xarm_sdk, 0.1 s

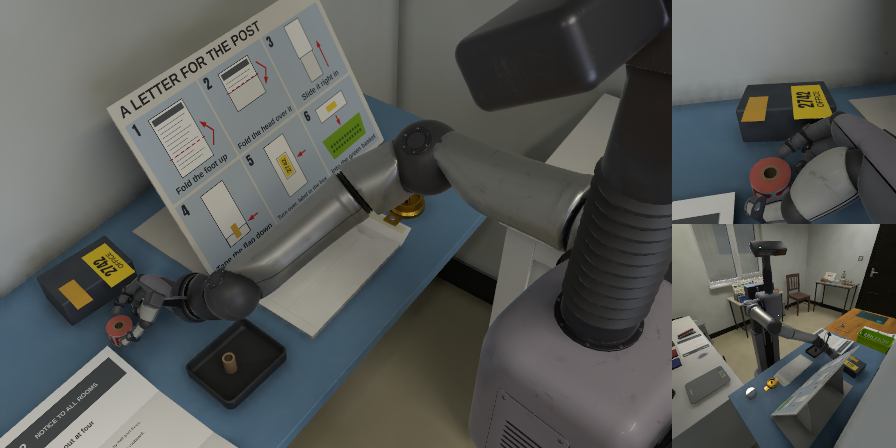R 596 198 27, 28 73 -63, 93 -36 0, 30, tips 13 9 104, 13 66 105, 6 36 62, -9 34 55. Base. Camera -76 388 846, 52 -46 -72, -69 -72 -4
arm.set_servo_cartesian([596.3, 197.7, 27.5, -179.6, -51.3, 68.8])
arm.set_gripper_position(313)
arm.move_thumb(12.7, 9.1, 104.5)
arm.move_index(12.9, 66.4, 105.4)
arm.move_middle(5.6, 36.4, 62.0)
arm.move_ring(-8.5, 33.5, 55.1)
base.move(0.0, 0.0, 0.0)

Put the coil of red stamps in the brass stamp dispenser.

arm.set_servo_cartesian([596.5, 199.7, 23.7, -179.7, -51.4, 68.8])
arm.set_gripper_position(252)
arm.move_thumb(12.7, 12.4, 104.5)
arm.move_index(12.9, 61.4, 105.4)
arm.move_middle(5.5, 36.6, 61.2)
arm.move_ring(-8.6, 33.9, 54.3)
